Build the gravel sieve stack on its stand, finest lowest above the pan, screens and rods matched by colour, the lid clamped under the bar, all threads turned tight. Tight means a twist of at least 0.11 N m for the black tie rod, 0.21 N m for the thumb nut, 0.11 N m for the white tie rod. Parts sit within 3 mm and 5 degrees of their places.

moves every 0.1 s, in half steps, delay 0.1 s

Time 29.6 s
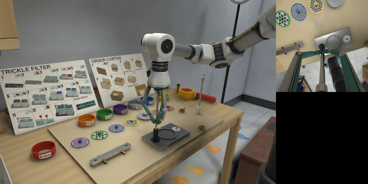C519 R518591426500600500598500479002t500492699i507501699m496505699e590533476

R500496498500646500500e504500501
R500496498500646500500e504490507
R500496498500646500500e504500501
R500496498500646500500e501492504
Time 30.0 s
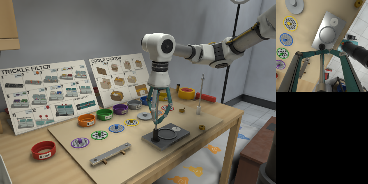C519 R518591426500600500552500415002t500492699i507501699m495504699e590533476

R500496498500646498500t501515494i475494489m515480489
R500496498500646500500e505512493
R500496498500646500500
R500496498500640500500
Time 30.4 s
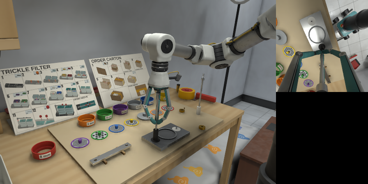C519 R518591426500600500475500403002t500492699i507502699m494504699e590533475

R502496498500602500500
R502496498500558500500t501515494i475495489m515480490
hold
hold
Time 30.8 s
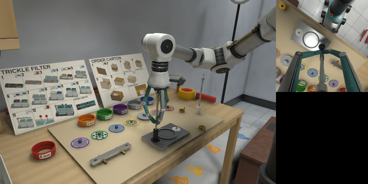C519 R518591426500600500429500430002t500492699i506503699m493503699e591538473

hold
Rt500515494i479490490m519500493
Rt500507498i490494496m510500497
R494496501500496500500t500499501i501500501m501500500
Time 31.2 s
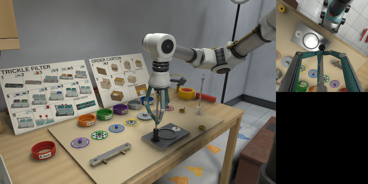C519 R519591426500600500428500431002t500494698i503506699m493493697e592538472

R494478499500488500500t500498500i502501500m500499499
R496446499500472500500t500498500m500500499
R497410497500460500500t500498499i500501499m500501499e471432537
R500380498500452502500t500498500i501501500e463394553
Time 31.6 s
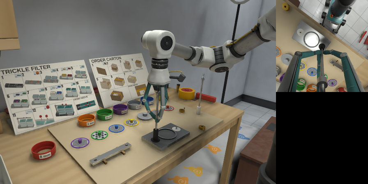C519 R518586426500600500434500425008t500491699i506507699m490493697e590537473

R502370498502450500500t500491500i509503500m494509501e460368560
R503374497500450500500t500492501i509503500m493510502e466368552
R503400495500434498500i507502500m495512502e475368546
R503438495500404498500i503500500m499508501e490394537
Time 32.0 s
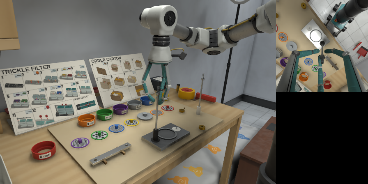C519 R518567426499600500457500410021t500482699i514510699m484502698e584519481

R502470498500376498500
R502490498500360498500m500502500
R502496498500354500500
R502498498500350500500m500501500
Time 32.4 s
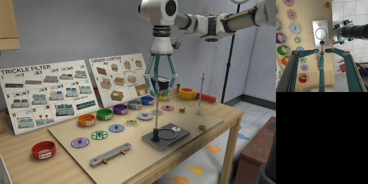C519 R518561426500600500521500402024t500482700i516509700m484508699e581505485

R501498496500350500500
R501498496500350500500
R501498496500350500500
R500498498500348500500
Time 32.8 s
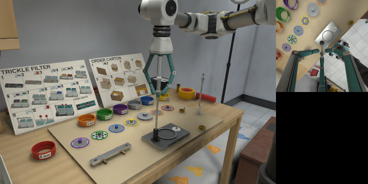C519 R518562426500600500586500449024t500482700i516509700m484509699e581502486

R502498498500348500500
R502498498500350500500
R501498496500350500500
R501498496500350500500
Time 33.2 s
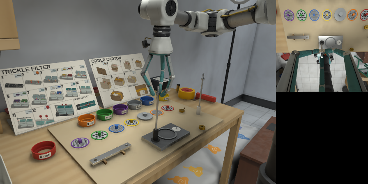C519 R518561426500600500595500530024t500482700i516509700m484509699e581500487

R499498496500348500500e506480507
R499496496500350500500
R499498496500350500500
R502498498500350500500
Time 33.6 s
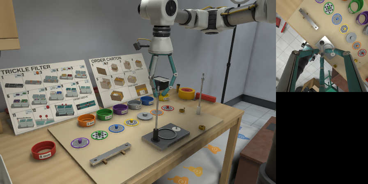C519 R518561426500600500542500591024t500482700i516509700m484509699e581497487

R502498498500348500500
R502498498500348500500
R501498496500350500500
R501498496500350500500
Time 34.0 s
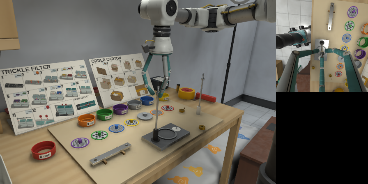C519 R518561426500600500461500592024t500482700i516509700m484509699e581495488

R501498496500350500500
R502498498500350500500
R502498498500350500500t500505500i496497500m504498500
R501498496500348500500
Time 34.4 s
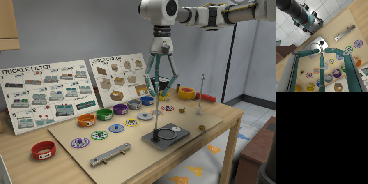C519 R518561426500600500406500533023t500482700i516509700m485509699e581494488

R499496496500374500500t500505500i496497500
Rt500501500i499500500m499500500
R500498498500488500500t500505498i494497498m506496498
R502498498500554500500t500510496i488493495m513493495e504498501
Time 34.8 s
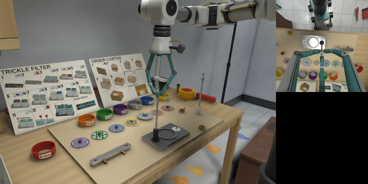C519 R518561426500600500404500471015t500486700i512507699m487507699e581493488

R502498498500602500500t500508497i492495497m509495497
R501498496500628500500t500508497i490495496m510494496
R501498496500638500500t500509497i487495495m510491496
R501498496500640500500t500510497i486495495m511490495
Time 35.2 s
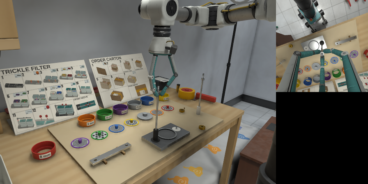C519 R518562426500600500403500523011t500488699i511505699m490508699e581493488

R499498496500642500500
R499498496500642500500
R502498498500642498500i486495495m511490495
R502498498500640500500
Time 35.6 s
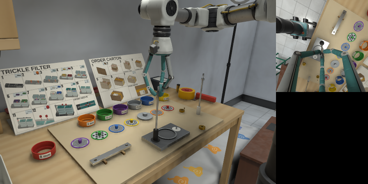C519 R518562426500600500447500585011t500489699i510505699m490507699e581495488

R502498498500640500500t500510496i485494494m512489494
R501498496500640500500e506508501
R501498496500642500500
R501498496500642500500
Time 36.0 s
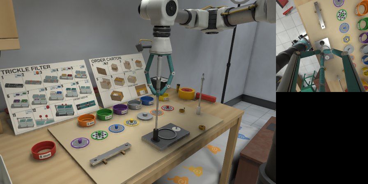C519 R518562426500600500521500598011t500489698i510505699m490507698e581497487

R501498496500642500500t500511496i483494493m513488494
R501496496500640500500
R501496496500640500500i483494494
R501496496500640500500t500513496i481493493m515487493
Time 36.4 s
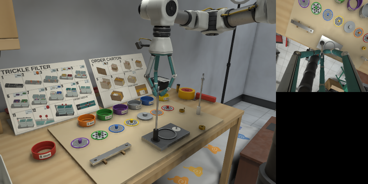C519 R518562426500600500584500554011t500489698i510505699m490507698e582499487

R501498496500642500500t500514495i479492492m517486492
R501498496500642500500e504510499
R501498496500642500500
R501496496500642500500
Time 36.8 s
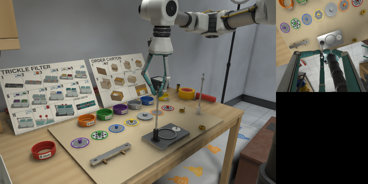C519 R518562426500600500598500479010t500489698i510505699m490506698e582501487

R501496496500640500500
R501498496500640500500
R501498496500640500500
R501498496500642498500
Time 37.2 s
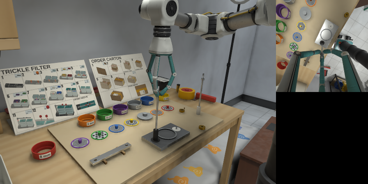C519 R518562426500600500555500417010t500489699i510505699m490506698e582503486

R499496496500642500500
R499498496500642500500
R499498496500628500500
R499498496500602500500e503510497
